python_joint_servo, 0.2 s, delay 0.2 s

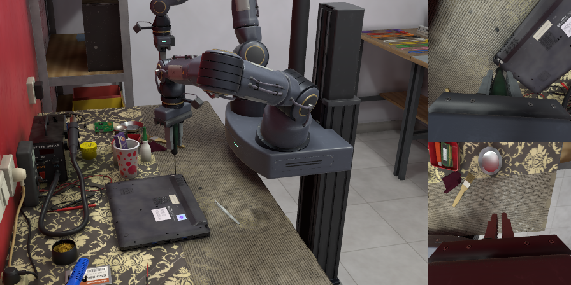R joints 0 3 -23 111 -20 59 -13, 341 -378 233, 0 0 -100, 0 -100 0, 8. L joints 27 57 66 117 -71 76 -154, 377 86 128, 0 0 -100, 79 62 0, 26. Torso joints 498. Base. Camera 588 1452 747, -22 -89 -41, -97 23 1
right.servo_j([-0.004, 0.053, -0.398, 1.944, -0.349, 1.038, -0.234])
right.gripper.move(0.008)
left.servo_j([0.463, 0.998, 1.153, 2.039, -1.248, 1.330, -2.688])
left.gripper.move(0.026)
torso.move(0.498)
base.move(0.000, 0.000, 0.000)

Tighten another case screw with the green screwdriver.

right.servo_j([-0.005, 0.051, -0.397, 1.943, -0.349, 1.042, -0.234])
right.gripper.move(0.009)
left.servo_j([0.460, 0.981, 1.153, 2.040, -1.232, 1.329, -2.587])
left.gripper.move(0.000)
torso.move(0.497)
